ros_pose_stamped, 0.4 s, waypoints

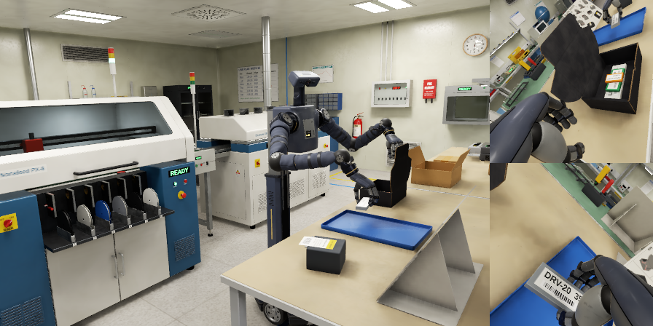R 621 -393 947, -1 0 -100, 98 20 -1, 40, tips 16 19 124, 21 74 125, 4 74 125, -12 73 122, -27 71 109. L 528 254 1042, 9 -10 -99, -71 70 -13, 30, tips 15 -24 124, 21 -69 125, 4 -70 125, -12 -69 122, -28 -72 109. Base. Camera 1191 -1885 1428, -63 75 -19, 77 64 -3
right_pose: {position: {x: 0.6210, y: -0.3933, z: 0.9470}, orientation: {x: -0.631, y: -0.776, z: 0.003, w: 0.006}}
right_gripper: {position: 0.0398}
right_thumb: {thumb_x: 0.0158, thumb_y: 0.0191, thumb_z: 0.1243}
right_index: {index_x: 0.0213, index_y: 0.0741, index_z: 0.1251}
right_middle: {middle_x: 0.0035, middle_y: 0.0738, middle_z: 0.1251}
right_ring: {ring_x: -0.0123, ring_y: 0.0732, ring_z: 0.1215}
right_little: {little_x: -0.0275, little_y: 0.0706, little_z: 0.1094}
left_pose: {position: {x: 0.5281, y: 0.2538, z: 1.0421}, orientation: {x: -0.385, y: 0.921, z: -0.063, w: 0.025}}
left_gripper: {position: 0.0302}
left_thumb: {thumb_x: 0.0152, thumb_y: -0.0242, thumb_z: 0.1244}
left_index: {index_x: 0.0208, index_y: -0.0690, index_z: 0.1250}
left_middle: {middle_x: 0.0040, middle_y: -0.0699, middle_z: 0.1255}
left_ring: {ring_x: -0.0120, ring_y: -0.0694, ring_z: 0.1216}
left_little: {little_x: -0.0277, little_y: -0.0719, little_z: 0.1093}
base: {forward: 0.0000, left: 0.0000, turn_left: 0.000}

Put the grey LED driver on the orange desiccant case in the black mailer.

right_pose: {position: {x: 0.5763, y: -0.2961, z: 0.9695}, orientation: {x: -0.660, y: -0.751, z: 0.003, w: 0.011}}
right_gripper: {position: 0.0249}
right_thumb: {thumb_x: 0.0148, thumb_y: 0.0391, thumb_z: 0.1193}
right_index: {index_x: 0.0210, index_y: 0.0631, index_z: 0.1231}
right_middle: {middle_x: 0.0037, middle_y: 0.0682, middle_z: 0.1238}
right_ring: {ring_x: -0.0123, ring_y: 0.0712, ring_z: 0.1215}
right_little: {little_x: -0.0274, little_y: 0.0705, little_z: 0.1094}
left_pose: {position: {x: 0.5270, y: 0.2547, z: 1.0423}, orientation: {x: -0.385, y: 0.920, z: -0.063, w: 0.025}}
left_gripper: {position: 0.0299}
left_thumb: {thumb_x: 0.0151, thumb_y: -0.0242, thumb_z: 0.1244}
left_index: {index_x: 0.0208, index_y: -0.0694, index_z: 0.1254}
left_ring: {ring_x: -0.0120, ring_y: -0.0697, ring_z: 0.1208}
left_little: {little_x: -0.0278, little_y: -0.0720, little_z: 0.1094}
